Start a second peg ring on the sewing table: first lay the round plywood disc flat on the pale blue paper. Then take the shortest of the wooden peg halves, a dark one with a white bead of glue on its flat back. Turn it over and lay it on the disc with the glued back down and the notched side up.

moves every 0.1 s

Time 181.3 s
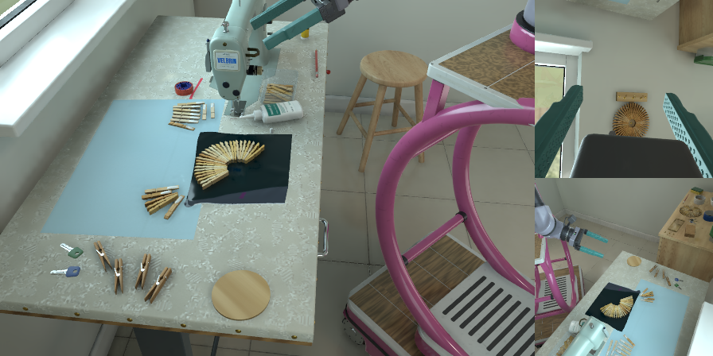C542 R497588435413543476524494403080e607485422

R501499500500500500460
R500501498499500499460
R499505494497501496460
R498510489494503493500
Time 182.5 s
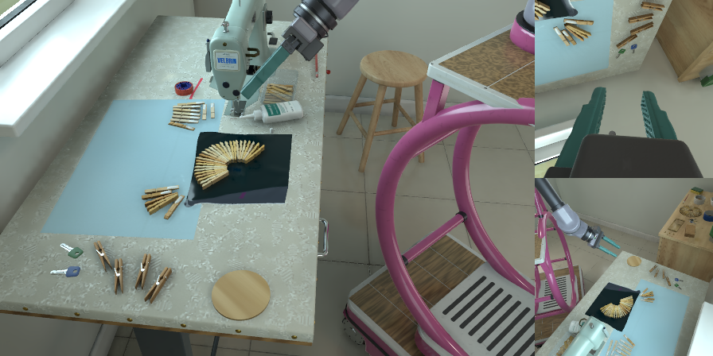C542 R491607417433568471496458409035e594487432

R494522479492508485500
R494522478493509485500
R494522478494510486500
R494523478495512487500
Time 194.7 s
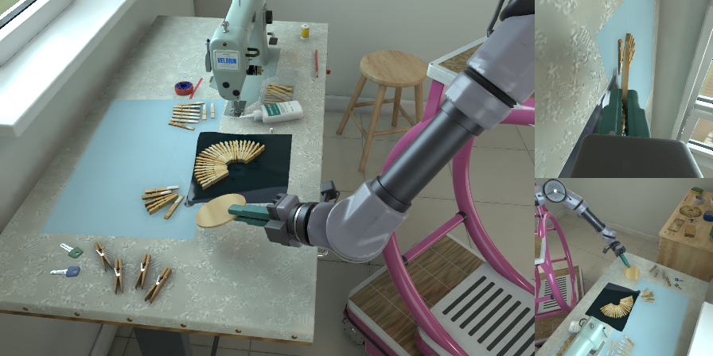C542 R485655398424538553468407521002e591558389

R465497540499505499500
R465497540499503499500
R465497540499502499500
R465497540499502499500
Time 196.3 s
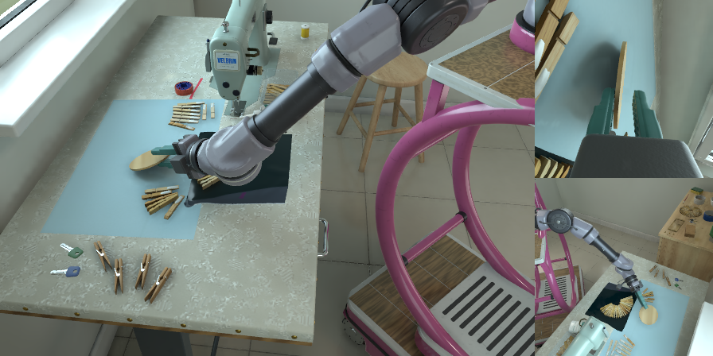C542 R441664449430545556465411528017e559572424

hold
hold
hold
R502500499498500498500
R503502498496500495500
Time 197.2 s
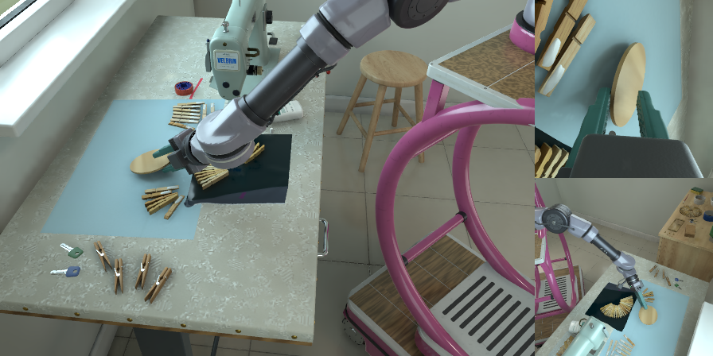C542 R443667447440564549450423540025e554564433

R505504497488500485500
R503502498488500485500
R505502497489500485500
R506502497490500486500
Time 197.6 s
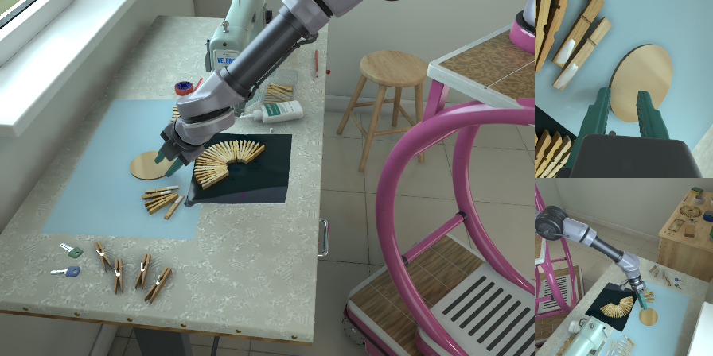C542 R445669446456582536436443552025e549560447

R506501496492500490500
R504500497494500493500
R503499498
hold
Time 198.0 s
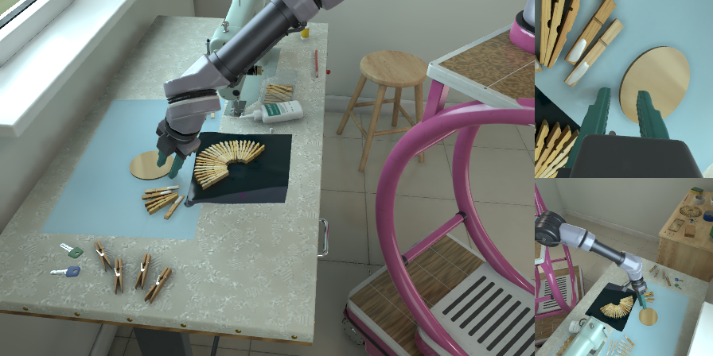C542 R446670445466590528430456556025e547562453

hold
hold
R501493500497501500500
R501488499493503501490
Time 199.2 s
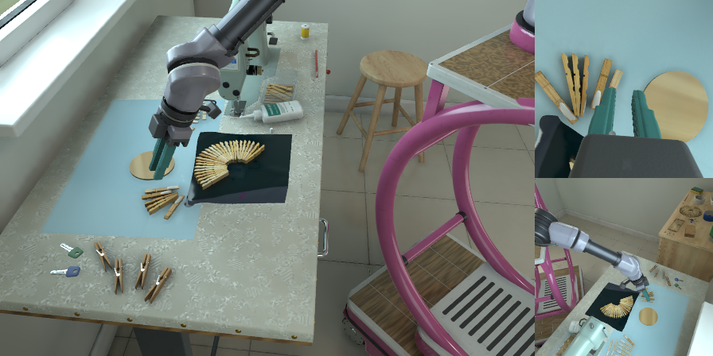C542 R443663432459591496456484588015e546553464

R496506483485510505500
R497508486486509505500
R499507489489506504500
R500504494492504503500
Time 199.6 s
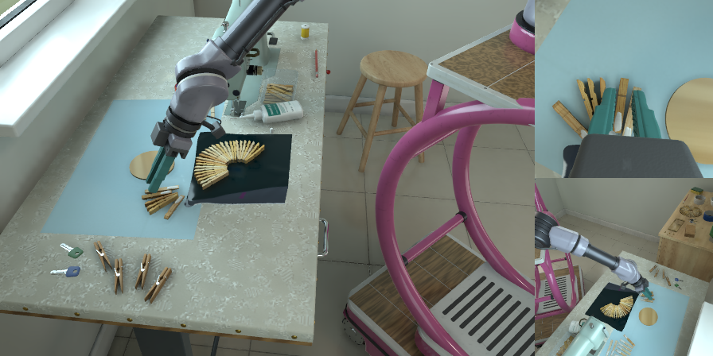C542 R441667427452586485467498594015e545555466

R500501496
hold
R501498499500500500500
hold
R501498500
hold
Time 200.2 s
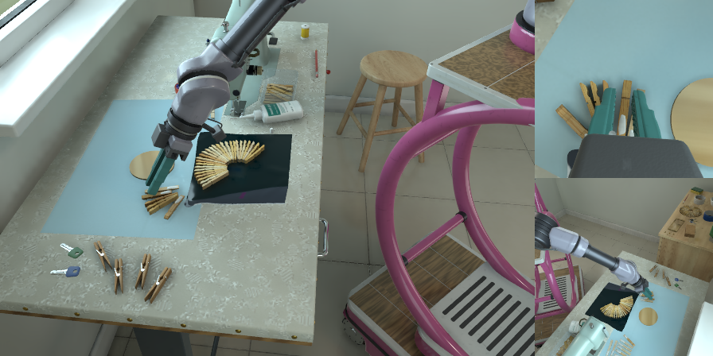C542 R441667427451586484468500595015e545555467

R498499500500501500500
R494501499500502500500
R491503498500502500500
R489503498500503500500
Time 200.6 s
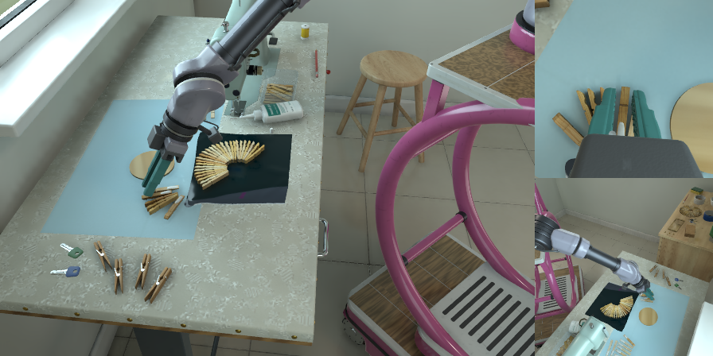C542 R438668426451586484470500595015e545560465

R490503499500503500500
R494505499
R497505500500501501500
R499504499
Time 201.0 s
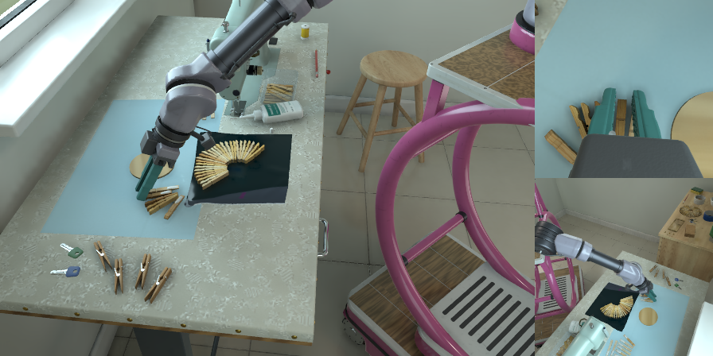C542 R435671426451586486473500596015e545566464

R501503499
hold
R501499500
hold
R501498500500500500484
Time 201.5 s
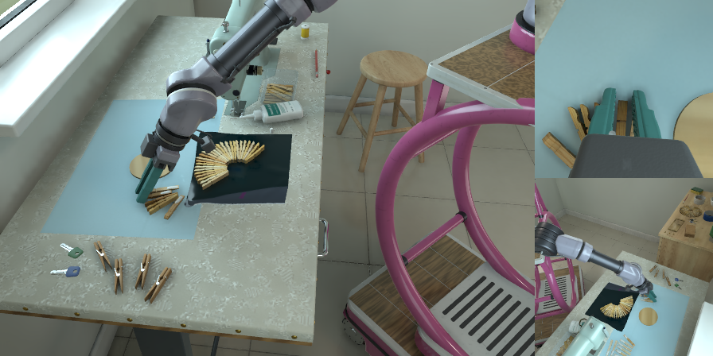C542 R435672426450586486473500596015e545568463

hold
hold
hold
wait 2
R501496500
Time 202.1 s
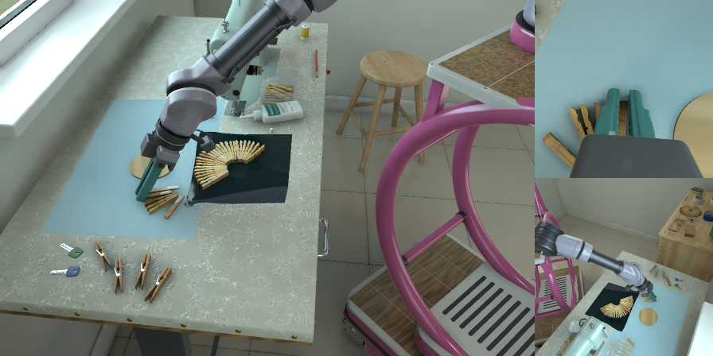C542 R435672426450586486473500596008e545568463

R501491500
R501487500
R502487500
R501489501
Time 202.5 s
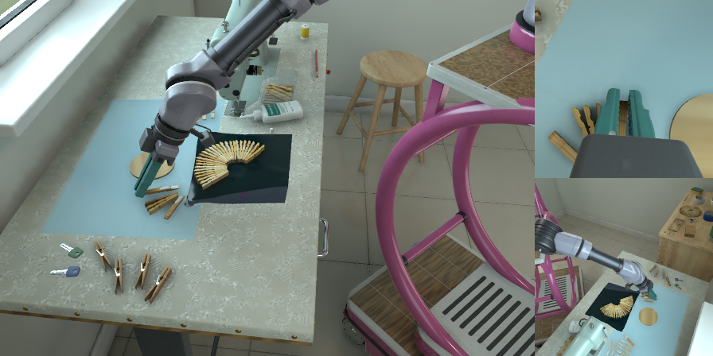C542 R435668426450586486473500596008e545564463

hold
hold
hold
hold
R501498504500503500500
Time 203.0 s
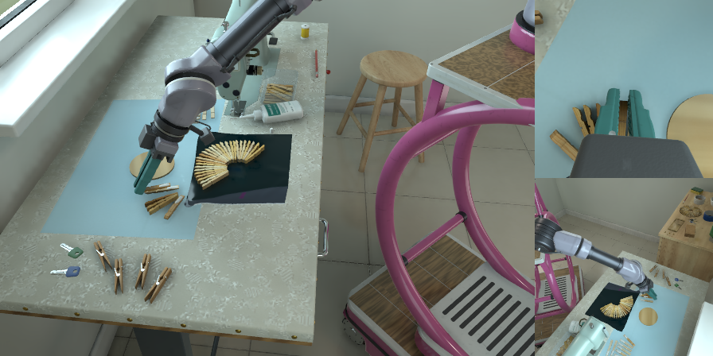C542 R435667426450586486473500596008e545563464

R500498510500507500500
R498498518500512500500
R497498524500516500500
R497498528501519500500
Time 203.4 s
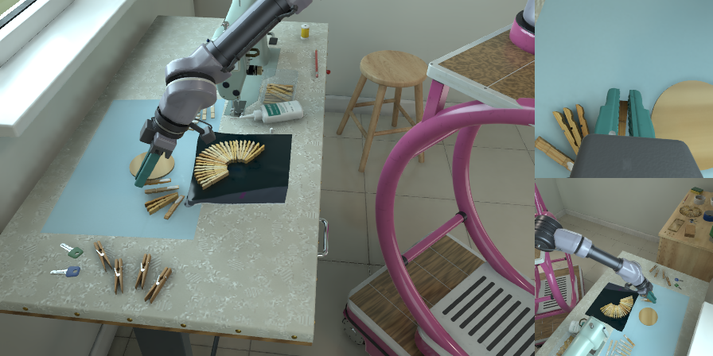C542 R434667433449586494489501599008e545561462

R497498529501519500500e501500493
R497498528500519500500
R497498530500520500500
R497498528500519501500
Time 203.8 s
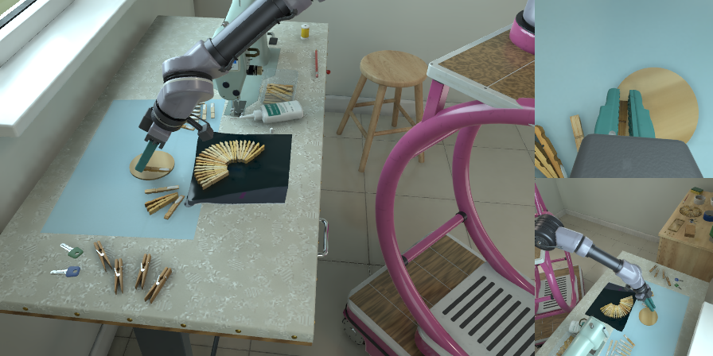C542 R433667444449586507515500599008e546562459

R497498526501517501500
R498501520501513500500
R499505514500509500500
R500508508500505500500
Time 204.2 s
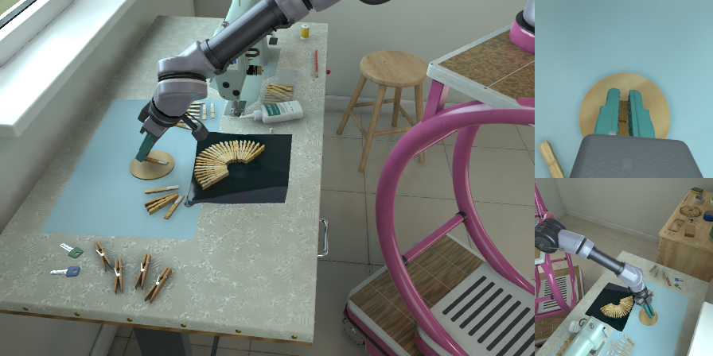C542 R431668455452586519538500593008e546567458

R501508502500502500512
hold
R501500500
hold
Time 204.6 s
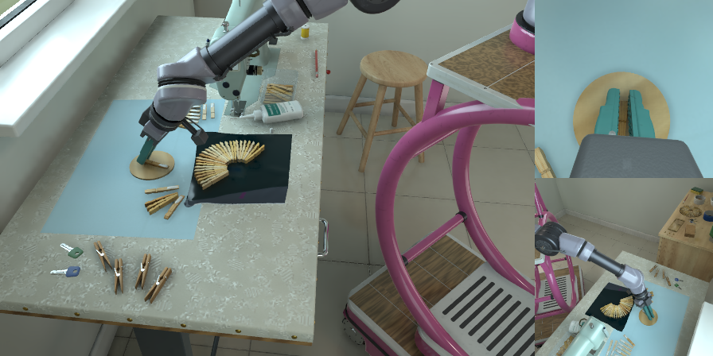C542 R431671455453586520539500592010e546570458

hold
hold
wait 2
R505498497501500503500
R510497496502500506500
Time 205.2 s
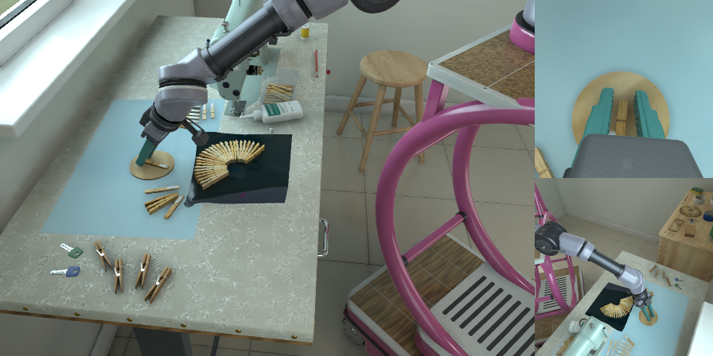C542 R432671455451585521539500592020e546569457

R516496493504500508500
R520497493505500510500
R521498492504500511500
R519499494504500510500
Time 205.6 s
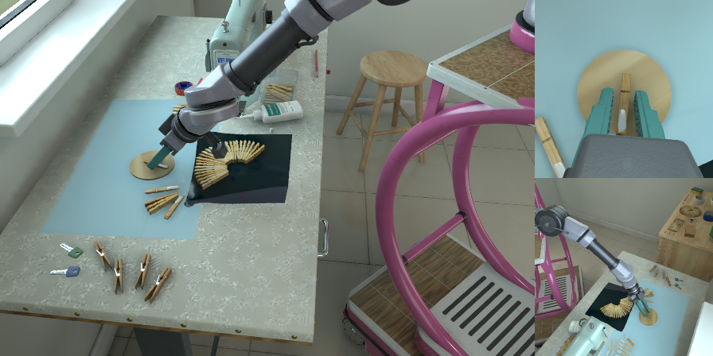C542 R439670452440576525539500592020e552559439

R515500495503500508500
R511499496502500506500
R506498499501501504500
R503498499
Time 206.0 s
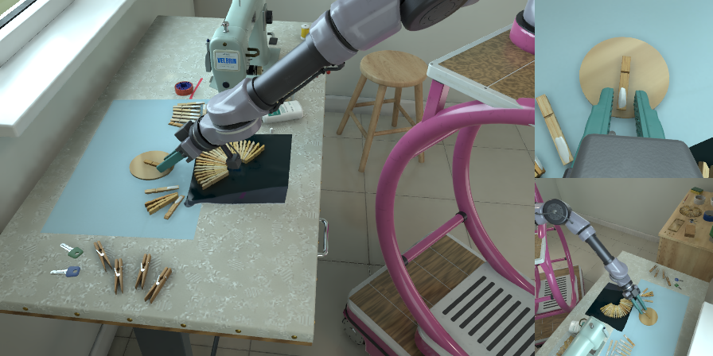C542 R444671450434570527539500592020e559563423

hold
hold
hold
hold
R501499500500500500480
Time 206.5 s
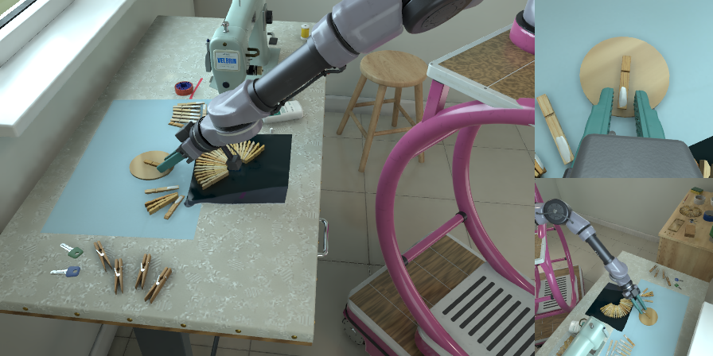C542 R444671450434569528539500592020e560563423

hold
hold
R501498500
hold
hold
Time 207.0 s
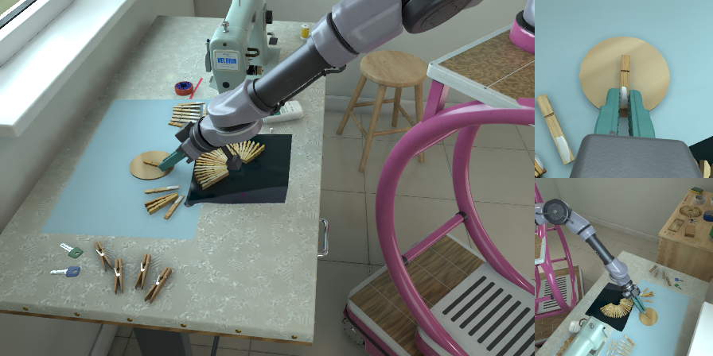C542 R444671450434569528539500592008e559563423

R501494500
R501485500
R501475500
R501466500
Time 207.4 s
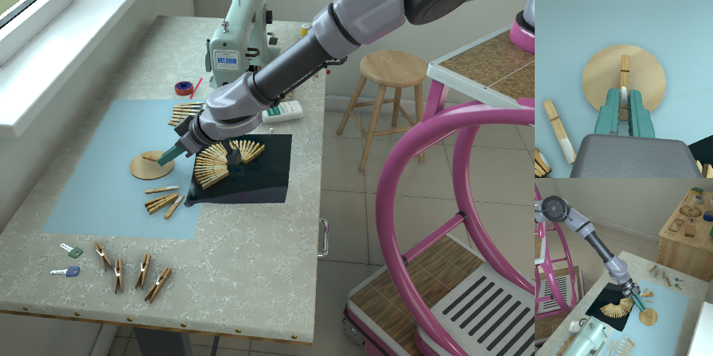C542 R444665450434569528539500592008e560558423

R501466500
R501472501
R501482501
hold
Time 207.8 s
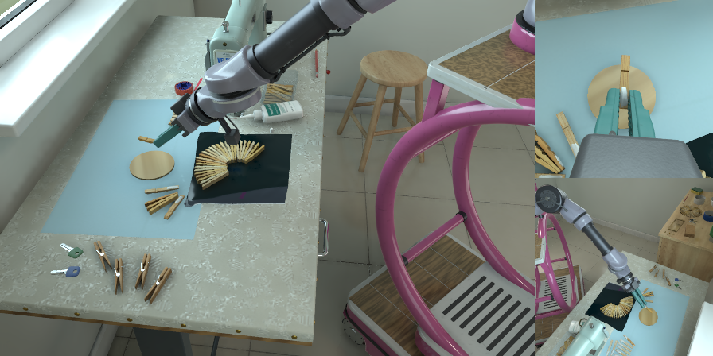C542 R444654450434569528539500592008e561548424

R501497500
hold
hold
hold
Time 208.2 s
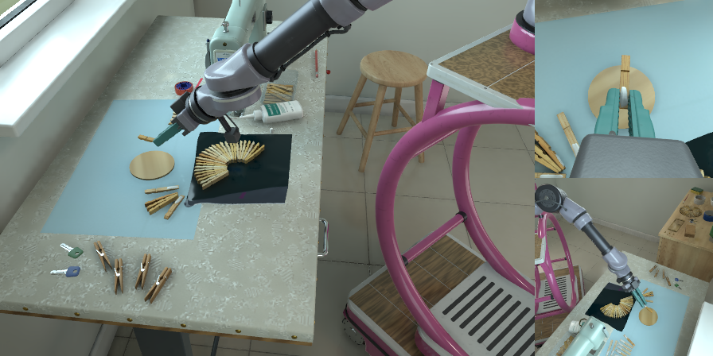C542 R444654450434569528539500592008e561548424

R501499500509491497509
R501499500518481493500
R501498500526473490500
R501498500531468488500
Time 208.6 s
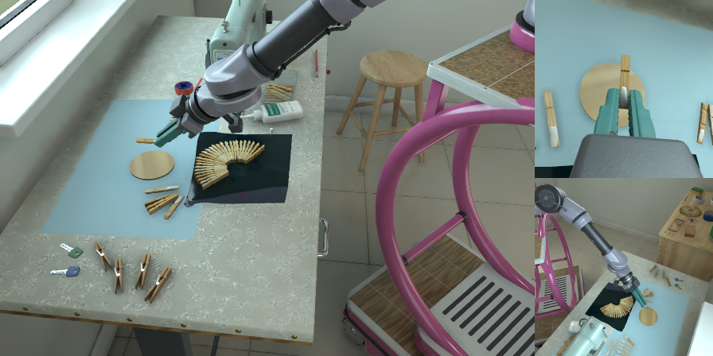C542 R444654450434569528508469595009e560547425

R501499500534465487500
R501498501534465486500
R501498500534465486500
R501498500534465487500
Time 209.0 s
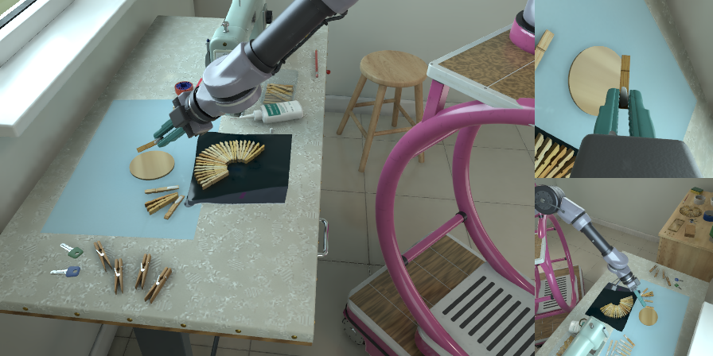C542 R443654450434570528454433558009e558544430

R501499500534464487500
R501499500534464487500
R501498500534465487500
R502498500534465487500
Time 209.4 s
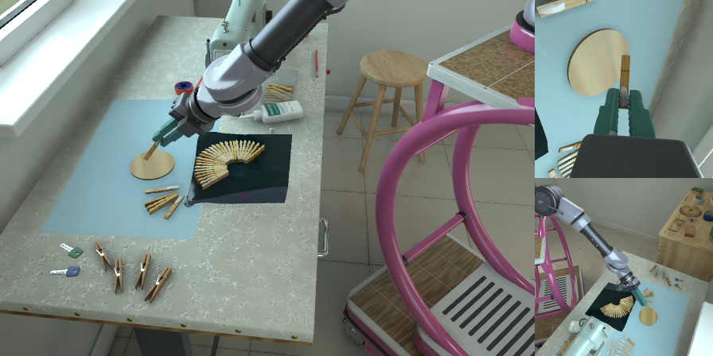C542 R444654450434569528426434489009e556542434

R501498501535464487500
R501499500535464487500
R501498500534465486500
R501498500533466487500
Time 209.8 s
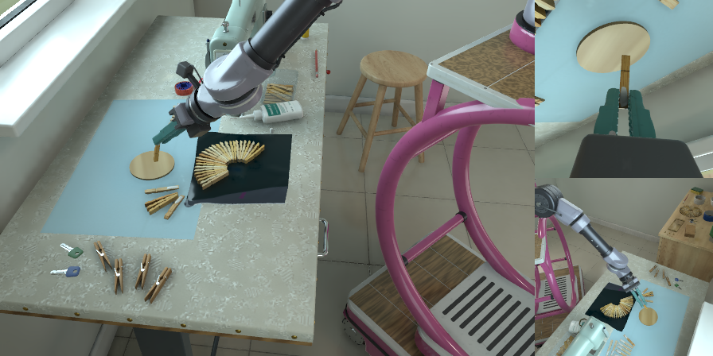C542 R444653450434569528439472426009e555541437

R501498500528470489500
R500499500522477492500
R496500503514489498500
R492503504508498504500
